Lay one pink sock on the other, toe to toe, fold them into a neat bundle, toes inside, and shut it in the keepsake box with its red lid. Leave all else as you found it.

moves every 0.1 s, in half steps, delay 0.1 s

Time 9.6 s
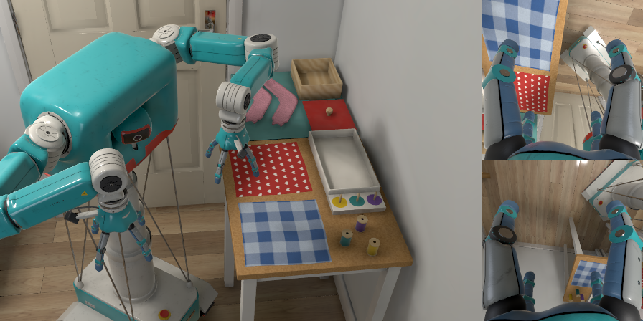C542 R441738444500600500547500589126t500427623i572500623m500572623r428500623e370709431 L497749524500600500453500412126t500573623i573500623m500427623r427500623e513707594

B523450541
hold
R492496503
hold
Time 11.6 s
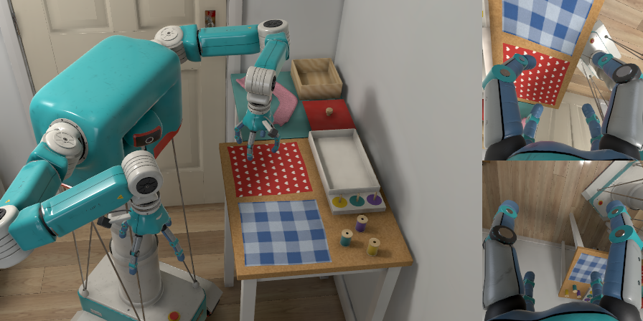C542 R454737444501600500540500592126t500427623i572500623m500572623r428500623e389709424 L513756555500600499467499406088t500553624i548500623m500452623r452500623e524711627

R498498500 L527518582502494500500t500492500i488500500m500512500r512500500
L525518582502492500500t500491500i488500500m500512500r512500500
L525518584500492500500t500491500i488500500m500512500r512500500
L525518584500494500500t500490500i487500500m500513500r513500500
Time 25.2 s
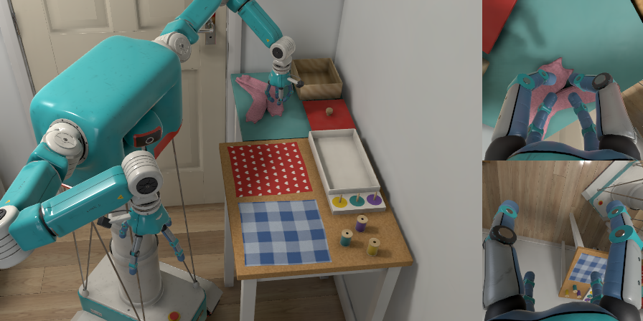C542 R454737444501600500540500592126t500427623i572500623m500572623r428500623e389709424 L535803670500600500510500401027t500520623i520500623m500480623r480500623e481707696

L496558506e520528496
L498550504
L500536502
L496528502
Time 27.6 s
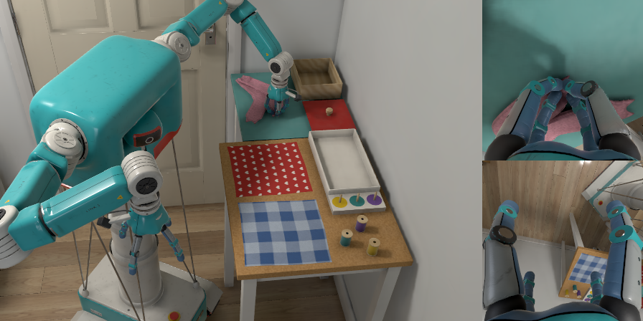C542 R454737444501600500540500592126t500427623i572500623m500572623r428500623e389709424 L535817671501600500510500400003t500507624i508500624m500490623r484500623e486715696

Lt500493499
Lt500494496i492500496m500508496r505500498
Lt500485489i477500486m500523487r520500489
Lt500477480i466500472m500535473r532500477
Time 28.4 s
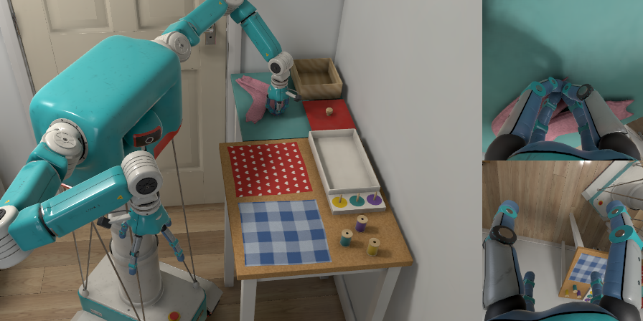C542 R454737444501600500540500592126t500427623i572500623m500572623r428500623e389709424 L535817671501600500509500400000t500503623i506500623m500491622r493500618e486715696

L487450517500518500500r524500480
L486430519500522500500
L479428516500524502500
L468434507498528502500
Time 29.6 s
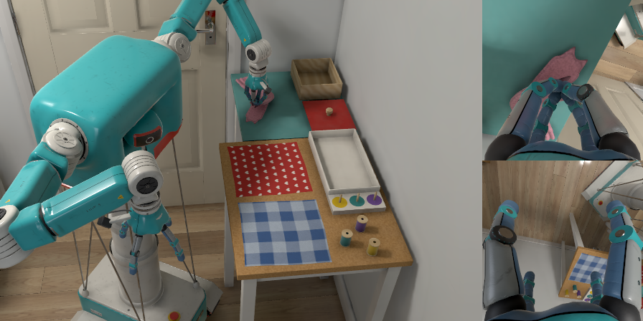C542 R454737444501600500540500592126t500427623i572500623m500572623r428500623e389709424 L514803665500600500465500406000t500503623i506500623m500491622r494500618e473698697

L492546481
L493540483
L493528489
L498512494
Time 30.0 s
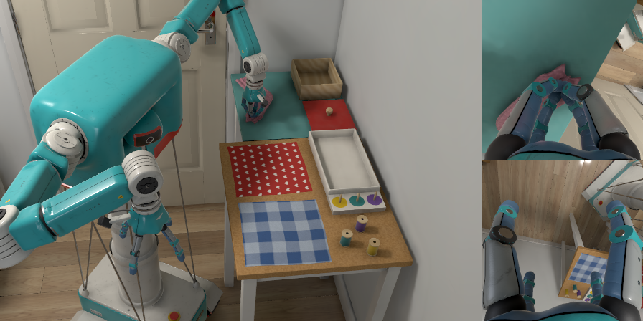C542 R454737444501600500540500592126t500427623i572500623m500572623r428500623e389709424 L511814660499600499465499406000t500503623i506500623m500491622r494500618e479707697

hold
hold
hold
hold
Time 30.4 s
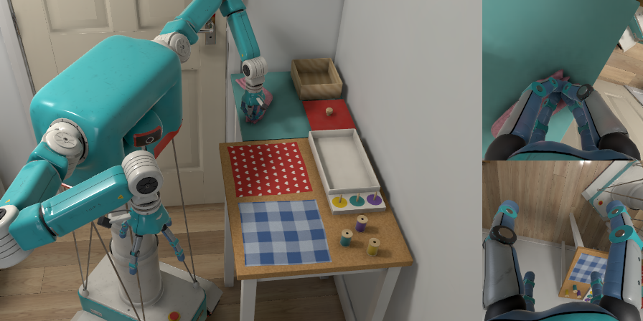C542 R454737444501600500540500592126t500427623i572500623m500572623r428500623e389709424 L511815659500600499466499406000t500503623i506500623m500491622r494500618e480708697

Lt500477481i468500472m500532474r521500483
Lt500492492i485500488m500517489r509500495
Lt500511500i505500499m500498499r494500503
Lt500514501i511500501m500491501r489500505
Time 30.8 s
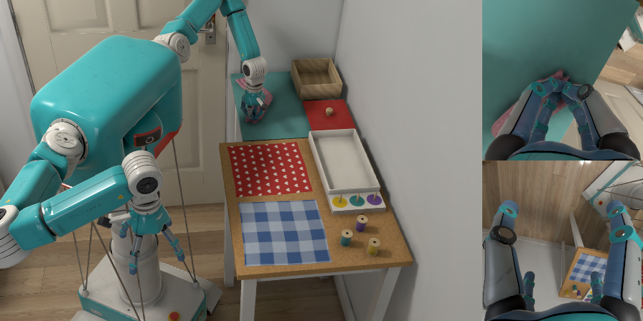C542 R454737444501600500540500592126t500427623i572500623m500572623r428500623e389709424 L511815659500600499466499406000t500504623i507500622m500491623r493500619e480708697

Lt500515501i513500501m500490501r487500505
Lt500508500i509500501m500491501r491500503
Lt500502500m500497501r496500501
Li501500500
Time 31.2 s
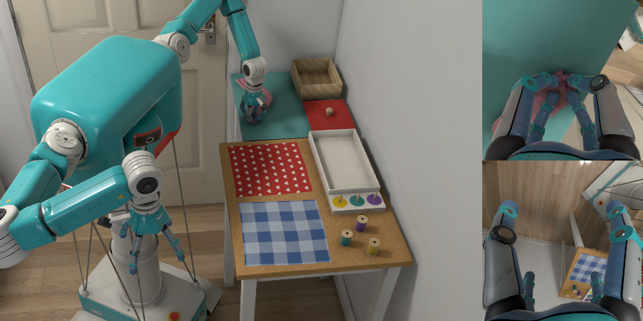C542 R454737444501600500540500592126t500427623i572500623m500572623r428500623e389709424 L511815659500600499465499406023t500518623i518500623m500482623r482500623e480708697

Lr501500500
hold
hold
L498480502
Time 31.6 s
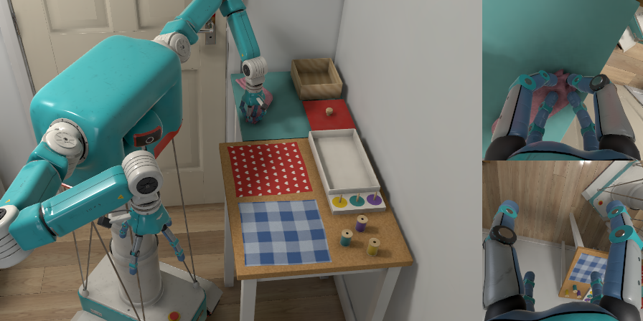C542 R454737444501600500540500592126t500427623i572500623m500572623r428500623e389709424 L511815659500600499465499406022t500518623i518500623m500482624r482500623e480708697

L500462504
L500458504
L500464502
L500478502
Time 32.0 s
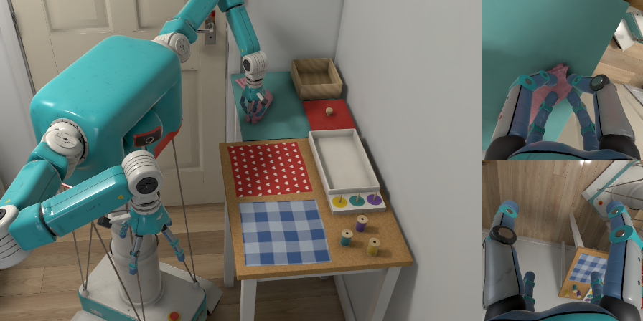C542 R454737444501600500540500592126t500427623i572500623m500572623r428500623e389709424 L511809660500600499465499406022t500518623i518500623m500482624r483500623e477703697

hold
L500498500
hold
Lt500509500i509500501m500506500r492500500
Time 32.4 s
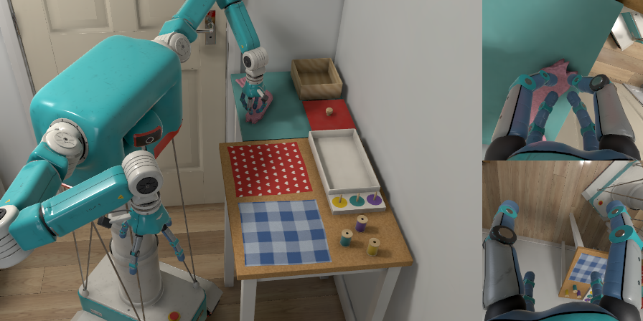C542 R454737444501600500540500592126t500427623i572500623m500572623r428500623e389709424 L512807660500600499465499406022t500518623i518500623m500482624r483500623e476701697

Lt500514500i508500500r493500499
Lt500514500i508500500r492500500
Lt500512500i509500500r491500500
Li508500500r490500500
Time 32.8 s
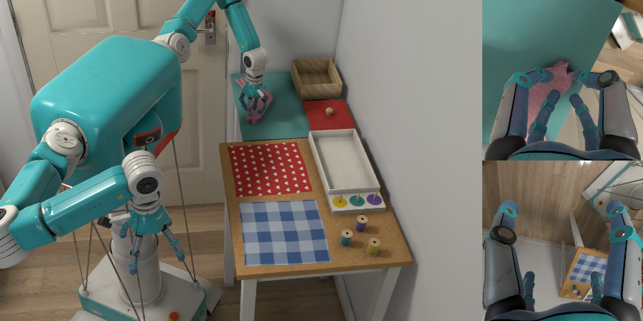C542 R454737444501600500540500592126t500427623i572500623m500572623r428500623e389709424 L512807660500600499465499406030t500531624i526500623m500487624r476500623e476701697

hold
hold
hold
hold
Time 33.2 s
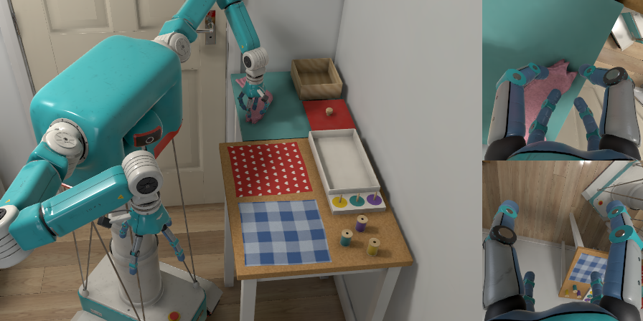C542 R454737444501600500540500592126t500427623i572500623m500572623r428500623e389709424 L512807660500600499465499406035t500536624i532500623m500488624r468500623e476701697

hold
L498518502
L496536502
L496540502
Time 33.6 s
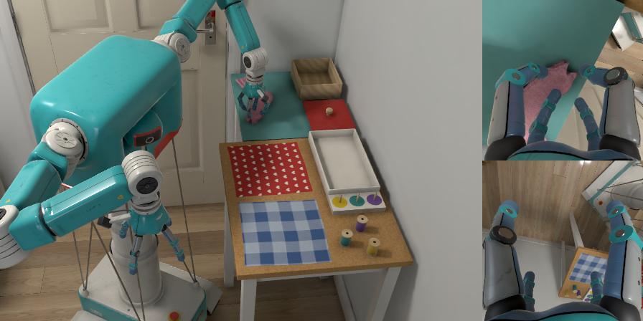C542 R454737444501600500540500592126t500427623i572500623m500572623r428500623e389709424 L511810660499600499465499406035t500536624i533500623m500488624r467500623e478704697

L498534500
L498528500
L498522502
L500512500
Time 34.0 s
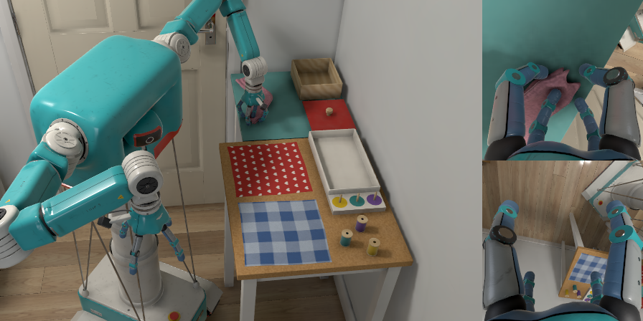C542 R454737444501600500540500592126t500427623i572500623m500572623r428500623e389709424 L511817660500600499466499406034t500536624i533500623m500489623r467500623e480709697

L498508498500500500500
L498506498t500500499
hold
Lt500495500i496500500r503500501
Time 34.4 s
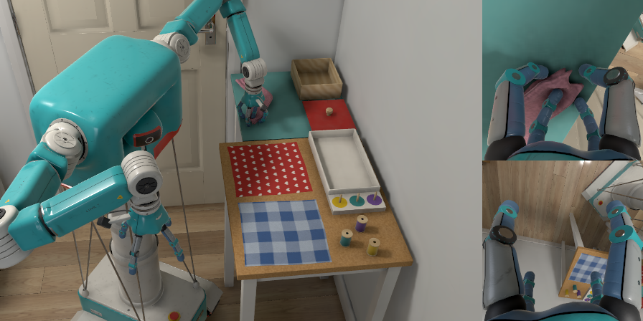C542 R454737444501600500540500592126t500427623i572500623m500572623r428500623e389709424 L511817661500600500465500406032t500536623i533500623m500491621r467500623e480709697

Li495500500r504500500
Lr505500500
Lt500495500i495500500r505500500
Lt500495500i495500500r505500500
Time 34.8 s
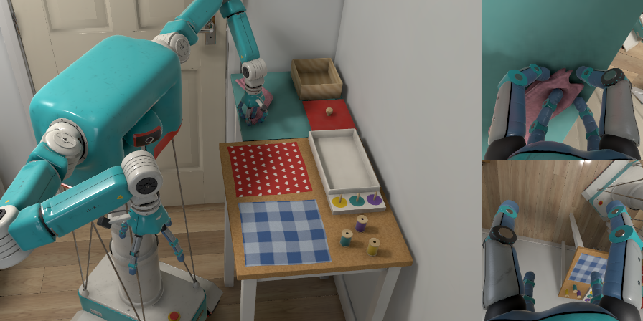C542 R454737444501600500540500592126t500427623i572500623m500572623r428500623e389709424 L511817660500600500465500406027t500532623i529500623m500491621r470500623e480709697

Lt500495500i495500500r505500500
Lt500495500i495500500r505500500
Lt500495500i495500500r505500500
Lt500495500i495500500r505500500
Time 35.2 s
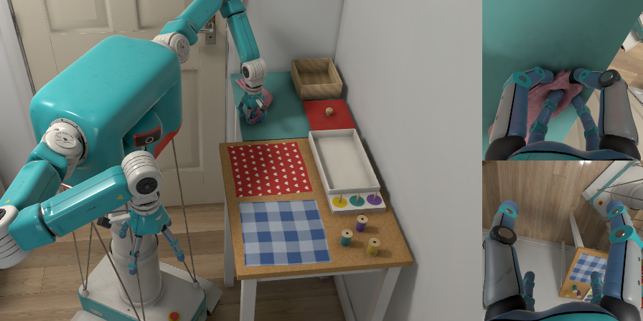C542 R454737444501600500540500592126t500427623i572500623m500572623r428500623e389709424 L511817660500600500465500406022t500527623i524500623m500491621r475500623e480709697

Lt500494500i495500500r505500500
Lt500494500i495500500r505500500
Lt500494500i495500500r505500500
Lt500494500i495500500r506500500
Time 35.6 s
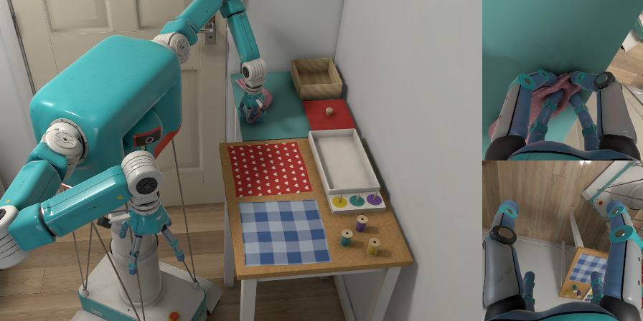C542 R454737444501600500540500592126t500427623i572500623m500572623r428500623e389709424 L511817660500600500465500406017t500521623i518500623m500491621r480500623e480709697

Lt500494500i495500500r506500500
Lt500494500i494500500r506500500
Lt500494500i494500500r506500500
Lt500494499i494500499r507500499
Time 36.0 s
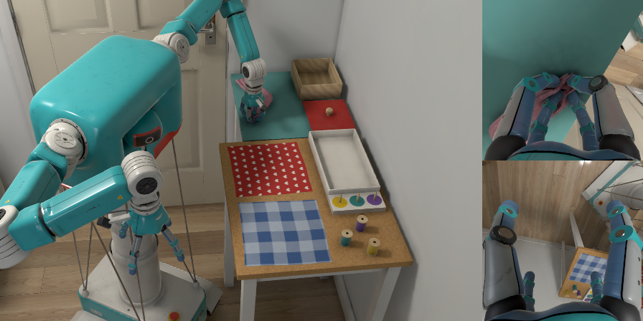C542 R454737444501600500540500592126t500427623i572500623m500572623r428500623e389709424 L511817660500600500465500406011t500516624i515500624m500491622r484500624e480709697

Lt500494499i493500499r507500499
Lt500493499i493500499r508500499
Li493500499
Lt500493499i492500498m500497501r508500498
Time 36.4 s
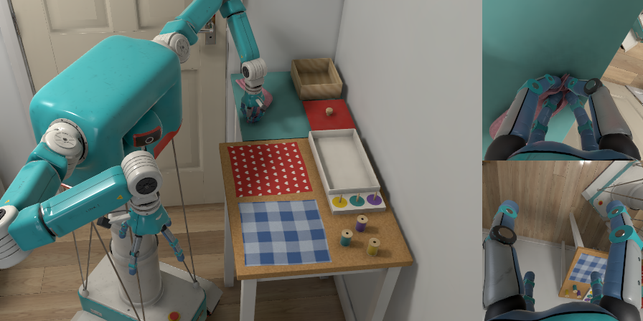C542 R454737444501600500540500592126t500427623i572500623m500572623r428500623e389709424 L511817660500600500465500406007t500511624i512500625m500491622r487500625e480709697

Lt500497499i494500498m500499501r505500498
Lt500486492i480500488m500514492r520500488
Lt500477484i467500476m500527481r533500476
Lt500470477i460500464m500534471r540500464
Lt500471477m500533471
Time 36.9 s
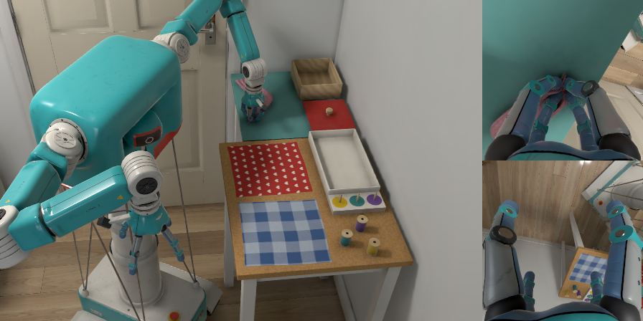C542 R454737444501600500540500592126t500427623i572500623m500572623r428500623e389709424 L511817660500600500465500406002t500508624i509500624m500493621r489500624e480709697

Lr539500465
Lt500472478m500532472
hold
L498506504
L501490512494498502500
L502472524486496505500
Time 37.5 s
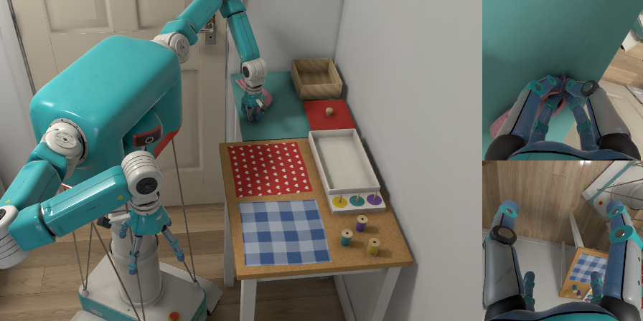C542 R454737444501600500540500592126t500427623i572500623m500572623r428500623e389709424 L511816661499600498466498406002t500508624i509500624m500493621r490500624e479708697

L505460532480494506500
L505460538476490506500
L507468542473490508500
L510476545469490509500
